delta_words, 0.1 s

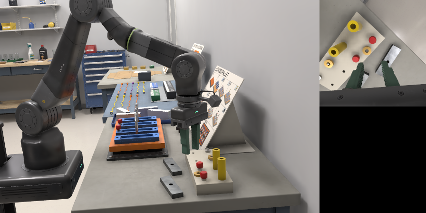R 68 335 906, 0 100 0, -65 0 -76, 36. Base. Camera 454, -1 23 97, 100 6 0

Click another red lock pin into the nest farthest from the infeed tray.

R right 26 down 16 near 26 cw 1 tipright 1 B500500500
